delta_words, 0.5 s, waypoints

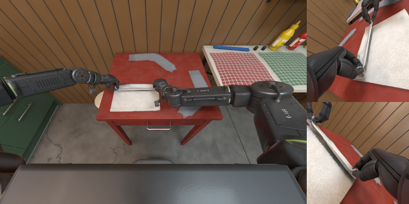R 13 500 416, -20 89 42, -38 -46 80, 0, tips 12 34 104, 18 46 106, 3 45 105, -10 39 102, -23 41 92. L -221 498 413, 9 99 8, -78 12 -61, 0, tips 15 -36 103, 18 -48 105, 3 -49 106, -11 -43 102, -23 -44 92. Base. Head 0 57. Camera 1348, 0 84 54, 100 0 0

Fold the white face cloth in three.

R down 16 near 19 tipaway 2 tipleft 1 open 28t501483501i499516499m500516500r499519500l500518500 L down 15 near 19 cw 3 open 29t498519501i500487500m501489499r500486500l500484500 B500500500 E500500
